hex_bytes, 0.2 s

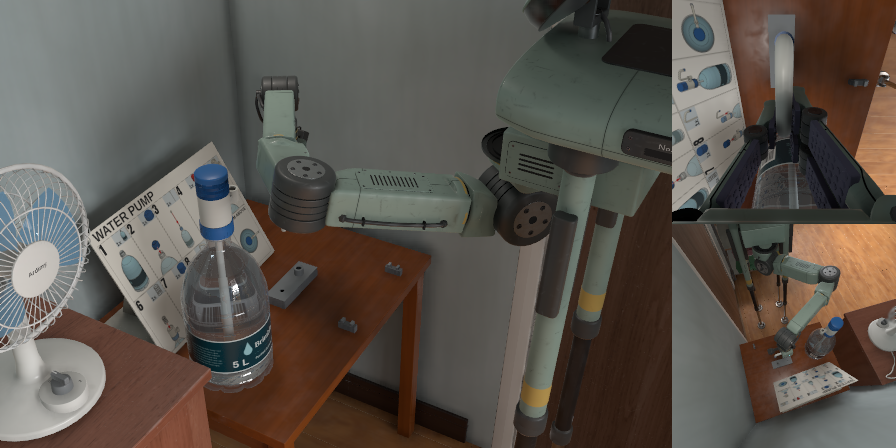R -117 885 1390, -1 100 -1, 87 0 -49, 9. Base. Camera 1124, -1 56 83, 100 1 0

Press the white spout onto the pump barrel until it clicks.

68783056E80B80580FFFF800800800
